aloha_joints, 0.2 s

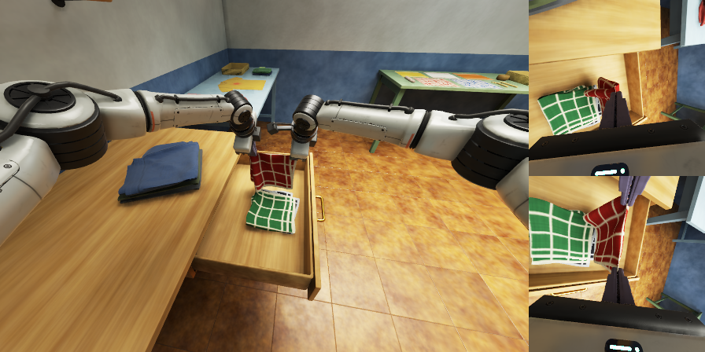R joints 94 19 -99 71 68 -66 -22, 688 -111 904, 53 -3 -85, 84 -15 53, 2. L joints 101 6 -116 55 93 -51 -47, 715 41 903, 51 -10 -85, 84 -15 52, 2. Torso joints 312. Base. Head 0 42. Camera 154 0 1287, 74 0 -67, 0 -100 0
[1.763, 0.105, -2.032, 0.961, 1.616, -0.892, -0.819, 0.01, 1.641, 0.335, -1.731, 1.242, 1.189, -1.158, -0.384, 0.02, 0.312, 0.000, 0.000, 0.000, -0.002, 0.734]

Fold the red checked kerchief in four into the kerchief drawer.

[1.753, 0.103, -2.038, 0.961, 1.596, -0.876, -0.804, 0.01, 1.630, 0.333, -1.735, 1.236, 1.178, -1.148, -0.378, 0.00, 0.312, 0.000, 0.000, 0.000, -0.002, 0.734]
